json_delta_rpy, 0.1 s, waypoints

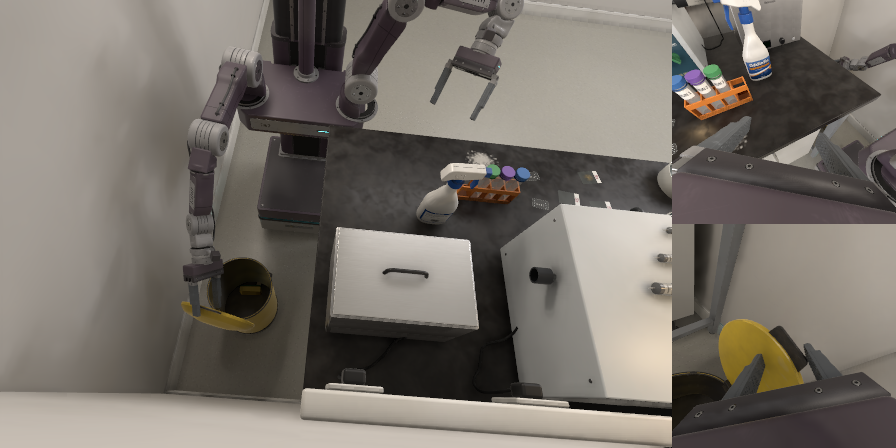R 747 -218 589, 83 14 -54, 52 -52 67, 67. L 232 434 1003, 67 -30 -68, -57 -79 -22, 110. Camera 968 102 1716, -44 4 -90, -7 99 8

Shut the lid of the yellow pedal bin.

{"right": {"position": {"x": -81.9, "y": 24.3, "z": -20.0}, "rotation": {"roll": -4.8, "pitch": 2.8, "yaw": 13.6}}, "left": {"position": {"x": -0.3, "y": -0.5, "z": -0.6}}}
